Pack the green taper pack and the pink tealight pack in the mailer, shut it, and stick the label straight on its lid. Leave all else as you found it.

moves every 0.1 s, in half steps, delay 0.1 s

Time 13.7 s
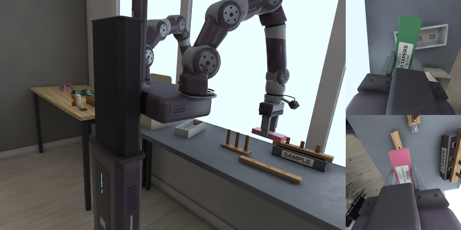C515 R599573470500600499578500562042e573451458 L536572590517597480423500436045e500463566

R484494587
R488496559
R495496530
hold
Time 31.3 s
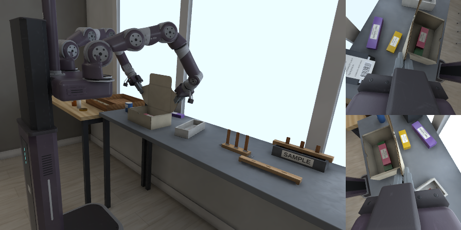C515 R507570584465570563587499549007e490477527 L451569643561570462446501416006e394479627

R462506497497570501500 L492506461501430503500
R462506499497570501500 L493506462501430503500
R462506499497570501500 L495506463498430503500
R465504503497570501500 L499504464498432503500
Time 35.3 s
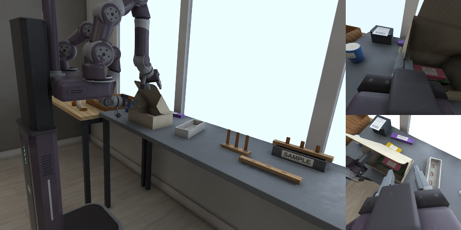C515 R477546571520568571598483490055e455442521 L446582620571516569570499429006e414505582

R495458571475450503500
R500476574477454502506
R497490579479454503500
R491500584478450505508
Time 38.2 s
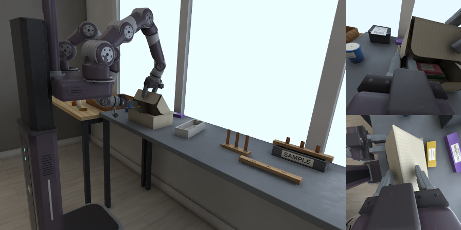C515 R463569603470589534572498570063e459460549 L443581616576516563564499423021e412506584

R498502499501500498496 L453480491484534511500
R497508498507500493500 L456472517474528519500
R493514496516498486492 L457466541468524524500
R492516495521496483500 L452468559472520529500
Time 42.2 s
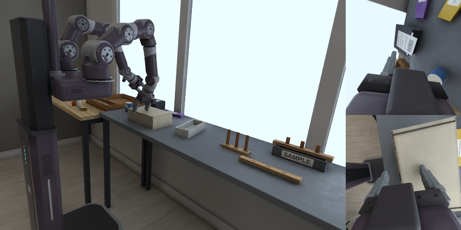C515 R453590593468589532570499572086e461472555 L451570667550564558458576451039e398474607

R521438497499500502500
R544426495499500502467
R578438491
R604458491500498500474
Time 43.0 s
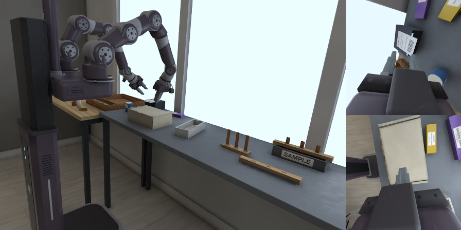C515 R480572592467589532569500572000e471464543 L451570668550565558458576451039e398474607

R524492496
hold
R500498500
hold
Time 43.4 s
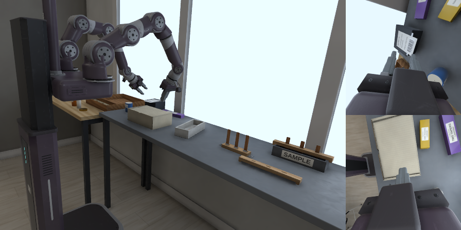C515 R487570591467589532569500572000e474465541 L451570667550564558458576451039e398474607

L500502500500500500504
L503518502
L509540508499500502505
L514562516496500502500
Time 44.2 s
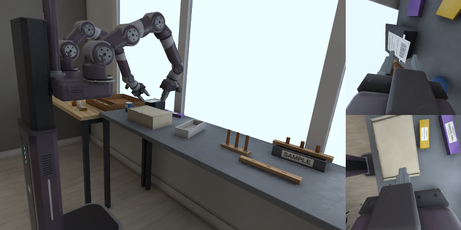C515 R487570591467589532569500572000e474465541 L455586672548568555456574449048e402488612

L517504518500500500460
L510490514500500500460
L505482508500500500472
L506484506
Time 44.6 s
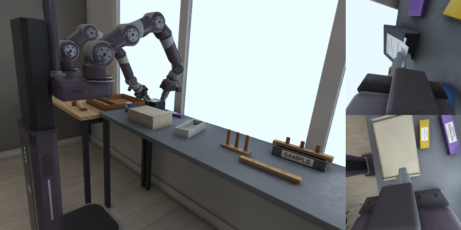C515 R487570591467589532569500572000e474465541 L458588676548568555455573448006e404493614

hold
L498502499
hold
hold
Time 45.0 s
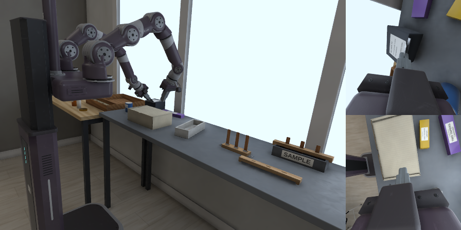C515 R487570591467589532569500572000e474466541 L459586677548568555455573449000e404492614

hold
L495488497
L493470493500500500500
L490450489505500496500
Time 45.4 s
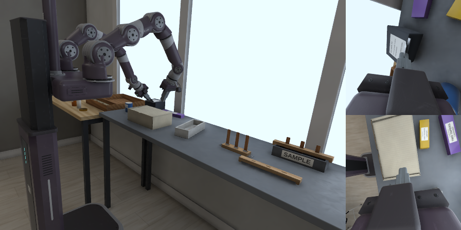C515 R487570591467589532569500572000e474466541 L459586677548568555455573449000e404491614

L489436488509500494500
L493412493514500490500
L496404488516500486500
L500418460511500490500
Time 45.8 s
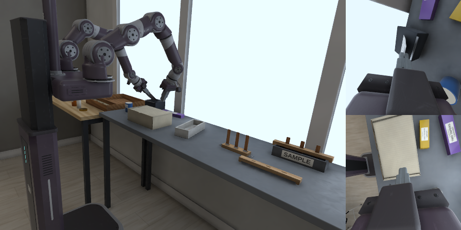C515 R487570591467589532569500572000e474465541 L458573675551563559459578453000e401481610

L506440425
L509466398501502498500
L508488384
L508502381500502500500
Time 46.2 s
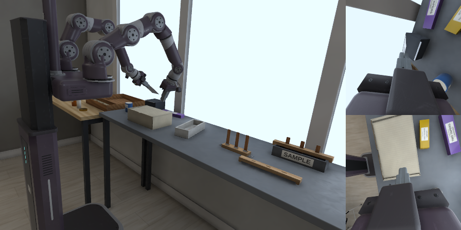C515 R487570591467589532569500572000e474466541 L458560661554557561462582457000e399469600

L509504379500502500500
L509504379
L509504379500502500500
L509502379500504500500
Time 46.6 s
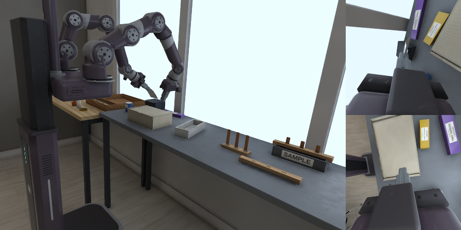C515 R487570591467589532569500572000e474466541 L460561637555557561462582457000e403465587

L510504378
L509504379
L506504387500502500500
L505502411
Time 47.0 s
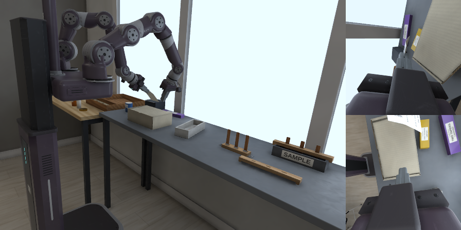C515 R487570591467589532569500572000e474466541 L463561612556557560462582458000e407464572

L504502438
L502500468
hold
hold
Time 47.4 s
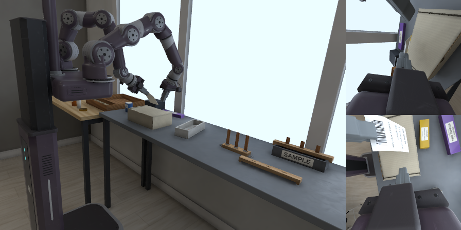C515 R488570591467589532569500572000e474466541 L464562598556557560461582458000e409464563

hold
hold
hold
hold
hold
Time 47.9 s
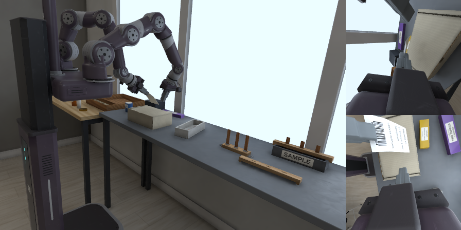C515 R487570591467589532569500572000e474466541 L464562598556557560461582458000e409464563

L501518506500502500500
R496500502 L507536512
R487508516 L507544512
R476518534 L503542507
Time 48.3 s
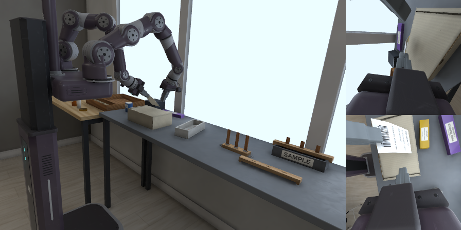C515 R487571592467589532569500572000e474466541 L465567600557557559461582459000e411467564

R462528554 L494538498
R454536568 L486532489
R449540574 L482530484
R449540574 L484532485
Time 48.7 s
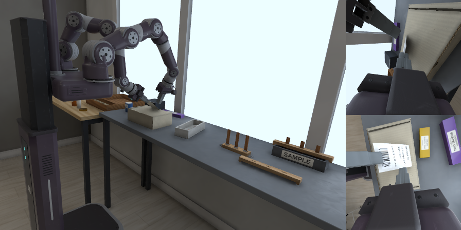C515 R479577603467589531569500572000e471471549 L464575599557557559461582459000e414475564

R457536563 L485532486
R466532549 L486534489
R479528529 L489532491
R491524513 L491526492500502500513
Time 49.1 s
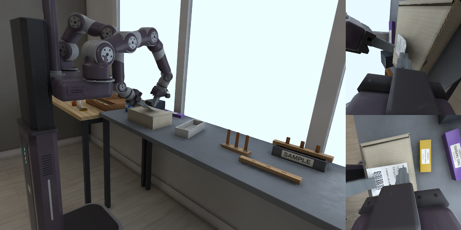C515 R471585616467589531569500572000e466481557 L461582596557557560461582459000e416481561

R498520503 L492510490
R498518499 L487498487
L474492478499500502500
R498506499498500499500 L454494472495500504500
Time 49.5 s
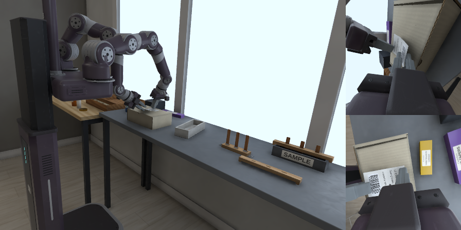C515 R471589617467589532569500572000e465485559 L459584594557557559460582459013e417484560

L434498484487498513500
L422508499479498522500
L440528509481500519500
L467550510488500511500
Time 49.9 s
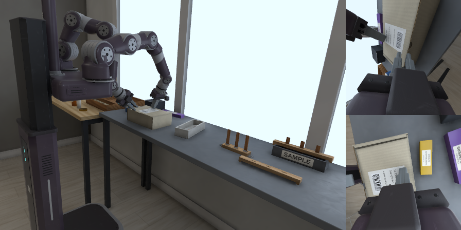C515 R471589617467589531569500572000e465486559 L446585591550568553453573451013e413478560

L489554510
L500544507
L502526504
hold
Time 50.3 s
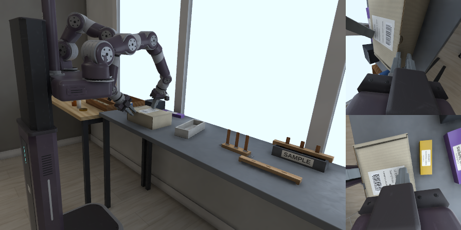C515 R471589617468589531569500572000e465486559 L444593593549570552452571449016e415484563

hold
hold
hold
hold
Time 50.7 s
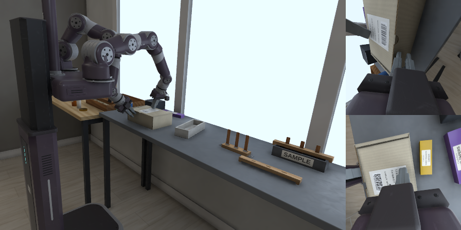C515 R471589617467589531569500572000e465486559 L444596593548572551450570448013e415486563

hold
L501496498
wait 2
L500498500
hold
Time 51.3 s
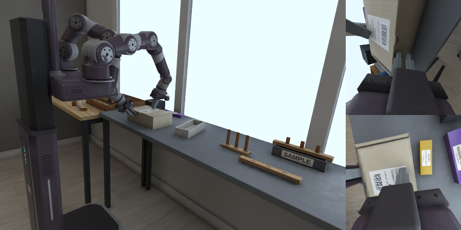C515 R471589617467589531569500572000e465486559 L444596593548572550450570448013e415486563

R493506493
R485504486
R476504475
R467506467
R463506462
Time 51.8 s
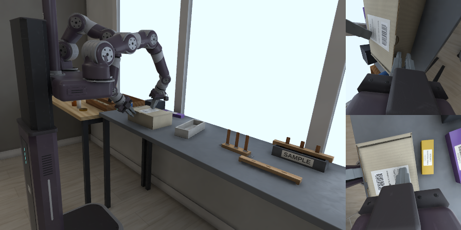C515 R469589615468589532569499572000e465483559 L444596593548572550450570448013e415485563

R459506460
R458506458
R458506458
R458504458
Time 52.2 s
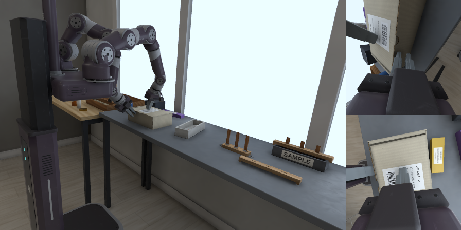C515 R463589608468589532569499572000e462478558 L444596593548572550450570448013e415485563

R458504458
R471496467
R495480482
R532472509
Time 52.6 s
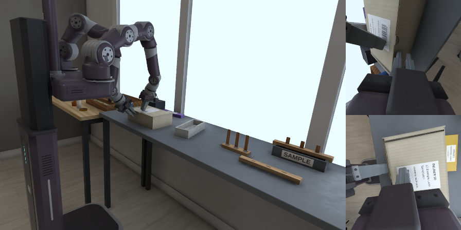C515 R456589600468589531569500572000e460474557 L444596593548572550450570448013e415485563

R568482532
R584494543
R584496543
R565502532
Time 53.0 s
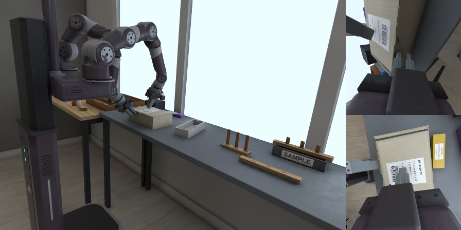C515 R467586605467589531569500572000e465476555 L444596593548572550450570448013e415485563

R537512519
R515516507
R503514502
R493510493
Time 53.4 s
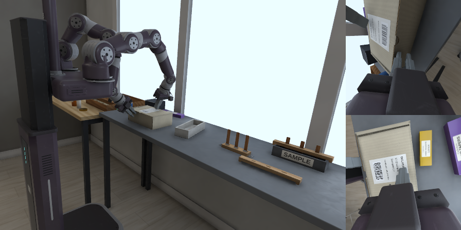C515 R477588610467589531569501572000e469484555 L444596593548572550450570448013e415485563

R479506481
R467504469
R462504463
R459506460
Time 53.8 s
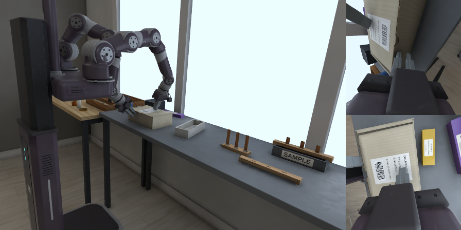C515 R474589608468589531569499572000e469482555 L444596593548572550450570448013e415486563

R458506458
R458506458
R458504461
R458504461
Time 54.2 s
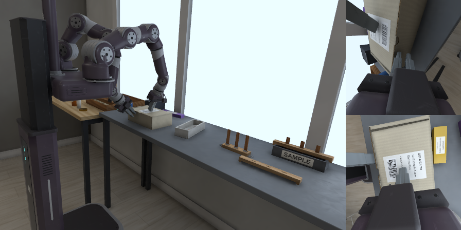C515 R467589600468589532569499572000e467476554 L444596593548572550450570448013e415485563

R462504466
R471504474
hold
hold
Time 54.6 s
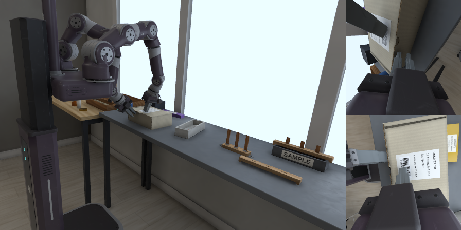C515 R461590594468589531569499572000e465474553 L444596593548572550450570448013e415485563

R495504497
hold
hold
R495486497 L491488499
R497468493500500500514 L480474501500500500510
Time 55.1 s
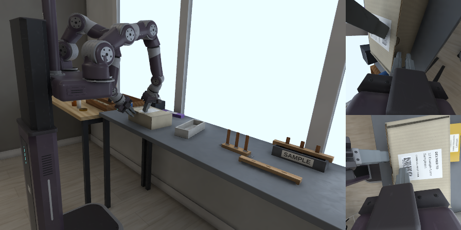C515 R460590593468589531569500572000e465473553 L444595593548572550450570448013e415486563

R510448478 L465458510
R519440453502500501532 L454448523500500500517
R529442433 L447442537
R537446421499500502518 L444442547500500500514
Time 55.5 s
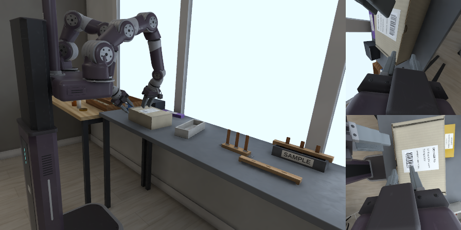C515 R463579587468589532569499572034e465465547 L437586597548572550450569448040e411478566

R539452418 L446446551
R536456423498500499508 L451450547502498501506
R526466441 L463460535
R517476459 L474474521
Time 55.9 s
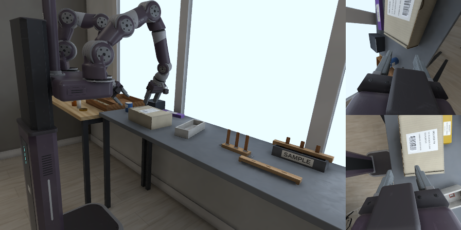C515 R471570571468589532569499572061e469455534 L427575606548572550450569448060e401466577

R508488477 L486488510
R503496492
L499498502
hold
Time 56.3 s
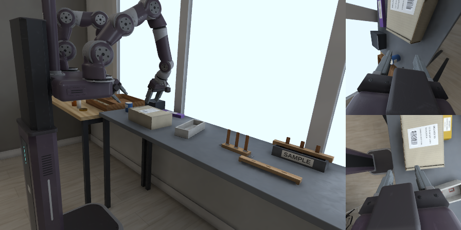C515 R473568567468589531569500572061e470453530 L424573608548572550450569448060e398463579

hold
hold
hold
hold
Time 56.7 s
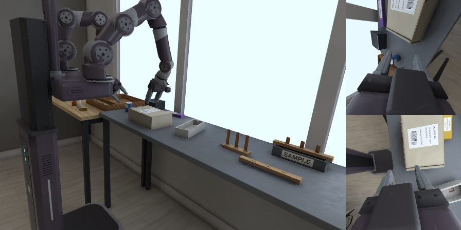C515 R473568567468589531569500572061e470453530 L424573609548572551450570448060e398463579

hold
hold
hold
hold
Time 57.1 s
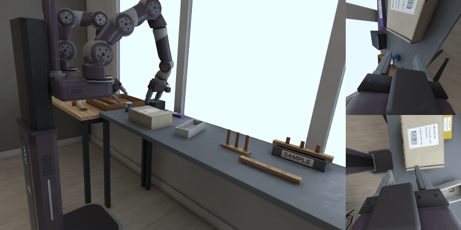C515 R473568567468589531569500572061e470453530 L424573609548572551450570448060e398463579

done
